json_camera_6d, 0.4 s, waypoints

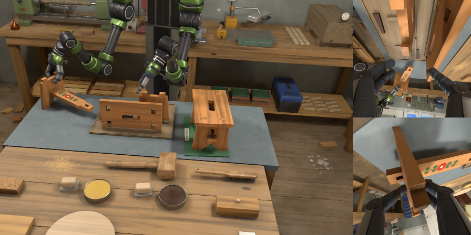R -671 -203 1764, -11 99 0, 92 10 -38, 12, tips 0 -17 144, 12 12 146, -12 13 146. L -171 -154 1570, -54 61 58, -18 60 -78, 69, tips 0 44 146, 12 -43 147, -12 -42 147. Base. Camera 1882, 4 -82 -57
{"right": {"position": [-0.671, -0.203, 1.764], "rotation": [0.381, 0.039, 0.924, 0.918, 0.103, -0.383], "gripper": 0.012, "thumb": [0.000, -0.017, 0.144], "index": [0.012, 0.012, 0.146], "middle": [-0.012, 0.013, 0.146]}, "left": {"position": [-0.171, -0.154, 1.570], "rotation": [0.823, 0.526, 0.213, -0.178, 0.596, -0.783], "gripper": 0.069, "thumb": [0.000, 0.044, 0.146], "index": [0.012, -0.043, 0.147], "middle": [-0.012, -0.042, 0.147]}, "base": [0.000, 0.000, 0.000]}

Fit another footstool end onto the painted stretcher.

{"right": {"position": [-0.671, -0.202, 1.764], "rotation": [0.384, 0.039, 0.922, 0.917, 0.099, -0.386], "gripper": 0.001, "thumb": [0.000, 0.009, 0.131], "index": [0.012, -0.011, 0.133], "middle": [-0.012, -0.010, 0.135]}, "left": {"position": [-0.051, -0.137, 1.595], "rotation": [0.795, 0.527, 0.299, -0.058, 0.558, -0.828], "gripper": 0.069, "thumb": [0.000, 0.043, 0.146], "index": [0.012, -0.044, 0.147], "middle": [-0.012, -0.042, 0.147]}, "base": [0.000, 0.000, 0.000]}
